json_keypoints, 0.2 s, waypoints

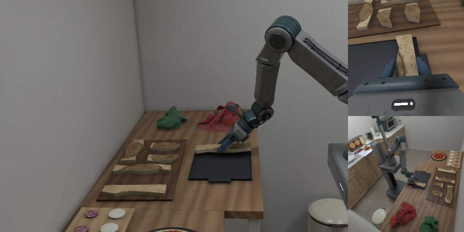R 567 -205 39, 74 -3 -67, -3 -100 0, 56. Base. Camera 458 1422 707, 17 -94 -31, -99 -15 -7
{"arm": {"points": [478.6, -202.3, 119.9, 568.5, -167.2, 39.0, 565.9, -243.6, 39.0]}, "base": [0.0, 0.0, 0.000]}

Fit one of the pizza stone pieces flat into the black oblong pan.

{"arm": {"points": [479.7, -202.9, 111.7, 569.5, -172.8, 30.8, 567.2, -239.1, 30.9]}}
